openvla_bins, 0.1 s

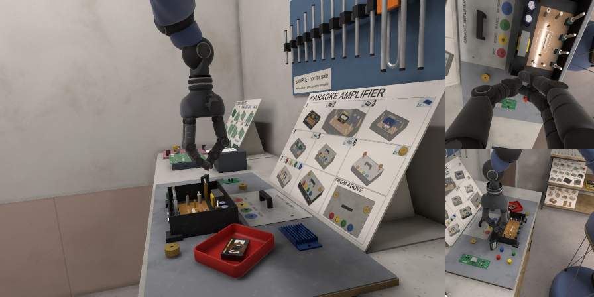R -40 32 699, 7 98 16, -93 13 -33, 0, tips 0 -6 175, 15 6 177, -15 5 177. Base. Camera 252, -7 -98 -16

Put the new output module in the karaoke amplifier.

127 128 132 129 140 130 33 128 123 128 128 132 128 128 133 128 128 128 128
